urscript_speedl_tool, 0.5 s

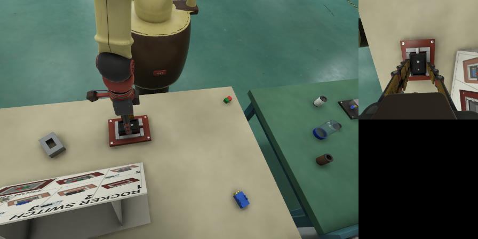R -110 607 342, 0 100 0, 21 0 -98, 49. Camera 665, 11 85 52, 99 -12 0

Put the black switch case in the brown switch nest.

speedl(in_tool([0.003, 0.006, 0.012, 0.00, 0.00, -0.02]), a=5)
rq_move(190)
